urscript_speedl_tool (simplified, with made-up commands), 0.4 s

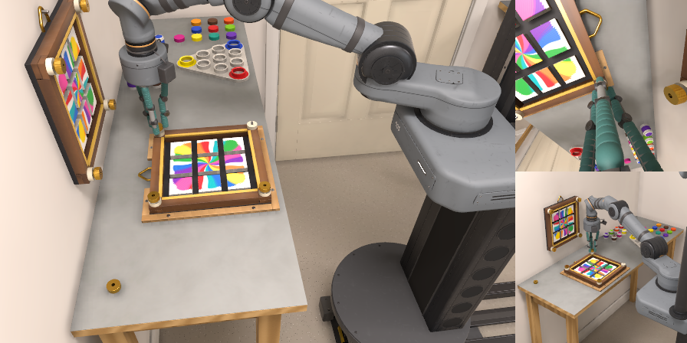R -244 641 840, 0 100 0, -88 0 -48, 22. Camera 700, 0 69 72, 100 0 0

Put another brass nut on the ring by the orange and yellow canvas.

speedl(in_tool([0.002, -0.010, 0.001, 0.00, 0.00, 0.00]), a=5)
rq_move(229)
